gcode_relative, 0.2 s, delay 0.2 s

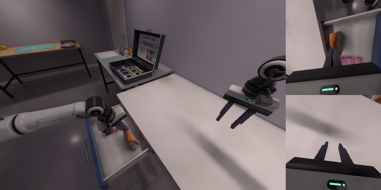R 411 -382 1001, 0 0 -100, 71 70 0, 46. L 449 100 874, 19 -30 -93, -51 78 -36, 4. Base. Head 0 40. Camera 155 0 1376, 77 0 -64, 0 -100 0

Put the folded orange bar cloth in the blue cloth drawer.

T2 G91 G1 X-0.1 Y0.2 Z-1.8 A0.0 B0.0 C0.0 S0.0
